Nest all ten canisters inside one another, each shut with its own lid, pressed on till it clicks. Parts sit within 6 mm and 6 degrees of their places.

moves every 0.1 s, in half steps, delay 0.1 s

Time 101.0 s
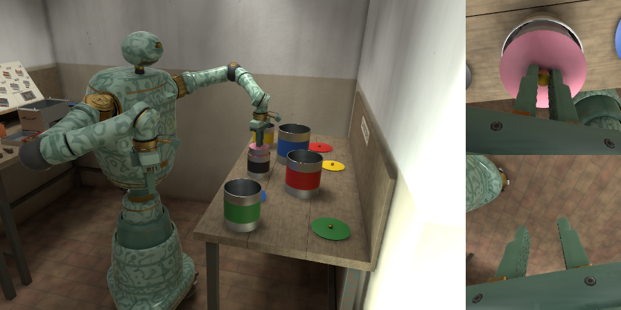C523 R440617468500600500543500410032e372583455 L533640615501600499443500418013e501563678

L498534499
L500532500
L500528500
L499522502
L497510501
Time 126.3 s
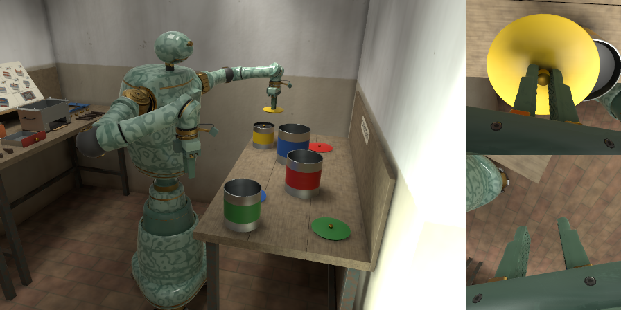C523 R466617494500600500544500410032e398584480 L561623724500600501457501410014e490577739

hold
L481508498
L460516495498500499500
L441524494
L433528493
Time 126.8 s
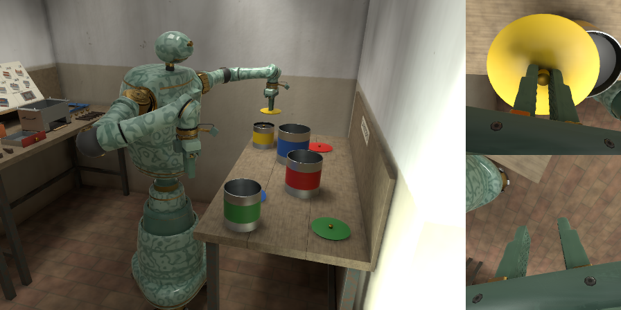C523 R466617494500600500544500410032e398584480 L556626723501600500457501410014e487578740

L440526492
L454518494
L475510497
hold
hold
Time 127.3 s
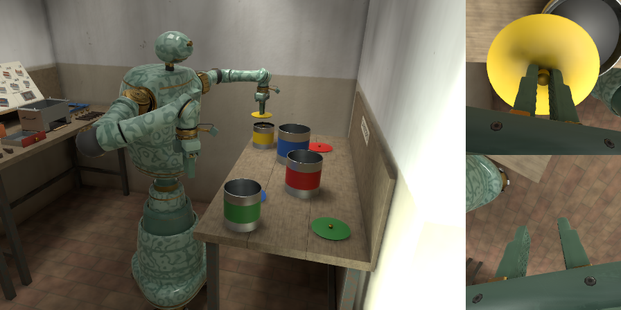C523 R466617494500600500544500410032e398584480 L544631722500600500457500410014e474580744

hold
L500498500
L502500496
L504506478
L510514456
L512524442
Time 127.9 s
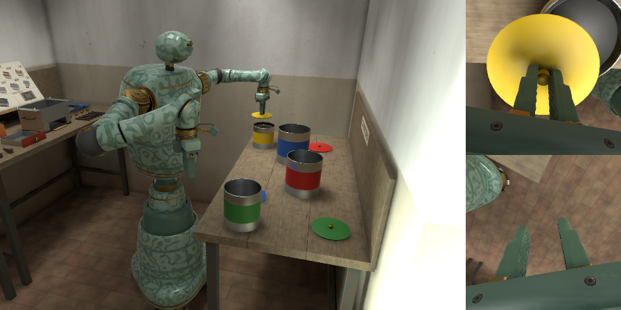C523 R466617494500600500544500410032e398584480 L544631720500600500457500410014e476580744

L513530440
L509532458500500500500
L503530479
L501524494e505506498
L498522499e503506499
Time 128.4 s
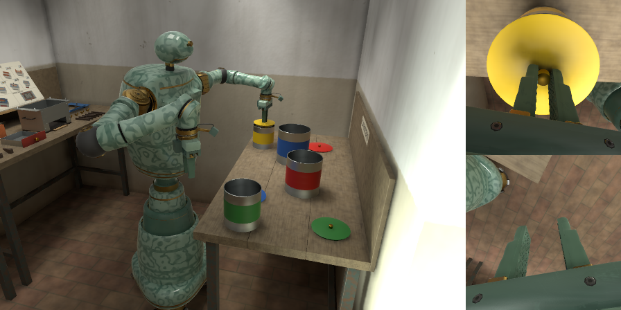C523 R466617494500600500544500410032e398584480 L547639708500600501457500410014e483578742

Re502502501 L500520500e501506498
L500518500
L500524500
L499532502
L499530502
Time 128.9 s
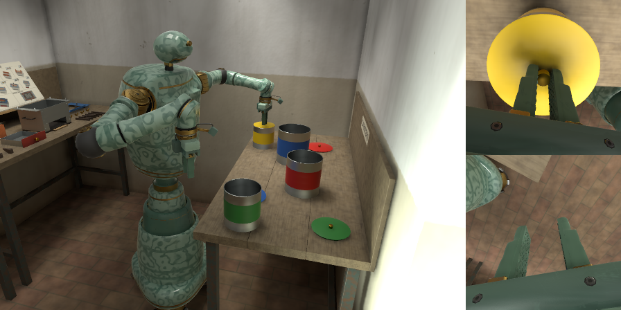C523 R466617494500600500544500410032e399584480 L547643708501600501457501410014e483579742

hold
hold
L500498496
L500468487500500500500
L500448476
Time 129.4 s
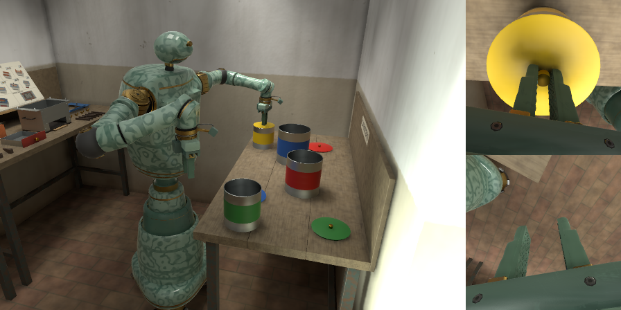C523 R466618494500600500544500410032e398584480 L547642708500600500457500410014e483579742

L496444465
L494452457
L495458454
L495462454
L492464452
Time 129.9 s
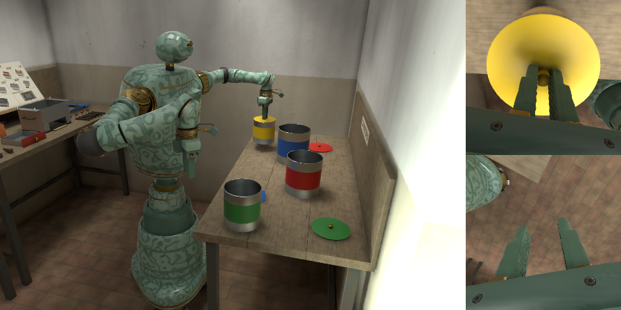C523 R466617494500600500544500410032e398584480 L546630697500600501457501410014e486578741

L487464452
L486464454
L488464455
L486464454
L484462453
